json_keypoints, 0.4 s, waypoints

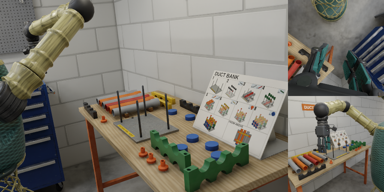R 477 234 316, 0 0 -100, 0 100 0, 52. Base. Camera -336 -1294 526, 72 64 -25, 64 -76 -10
{"arm": {"points": [477.2, 234.0, 435.9, 476.7, 198.4, 315.9, 476.4, 270.1, 316.0]}, "base": [0.0, 0.0, 0.000]}

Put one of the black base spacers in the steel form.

{"arm": {"points": [575.6, 178.1, 335.2, 589.1, 144.6, 215.3, 563.3, 211.4, 215.1]}}
